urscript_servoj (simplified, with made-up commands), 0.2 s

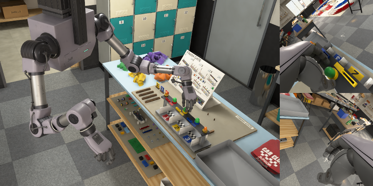R joints 9 18 125 16 -96 10, 481 -331 324, 0 0 -100, 100 0 0, 43, tips 15 18 124, 23 76 125, 5 76 125, -11 40 65, -27 38 59. L joints 26 24 72 53 -76 -53, 578 375 178, 2 -4 -100, -71 70 -4, 41, tips 15 -19 124, 23 -75 126, 5 -74 126, -11 -40 66, -27 -38 59. Torso joints 783. Base. Camera 979 -952 1203, -40 72 -57, 86 51 4
right: servoj([0.1649, 0.3173, 2.1741, 0.2800, -1.6710, 0.1789])
right: rq_move(142)
right: set_thumb([0.015, 0.018, 0.124])
right: set_index([0.023, 0.076, 0.125])
right: set_middle([0.005, 0.076, 0.125])
right: set_ring([-0.011, 0.040, 0.065])
right: set_little([-0.027, 0.038, 0.059])
left: servoj([0.4594, 0.4180, 1.2567, 0.9282, -1.3235, -0.9262])
left: rq_move(147)
left: set_thumb([0.015, -0.019, 0.124])
left: set_index([0.023, -0.075, 0.126])
left: set_middle([0.005, -0.074, 0.126])
left: set_ring([-0.011, -0.040, 0.066])
left: set_little([-0.027, -0.038, 0.059])
set_torso([0.783])
set_base([0.000, 0.000, 0.0000])

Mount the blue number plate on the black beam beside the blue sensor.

right: rq_move(143)
right: set_ring([-0.012, 0.040, 0.065])
left: servoj([0.4569, 0.4350, 1.3237, 0.9333, -1.3651, -0.8751])
left: rq_move(146)
left: set_index([0.023, -0.075, 0.125])
left: set_middle([0.005, -0.075, 0.125])
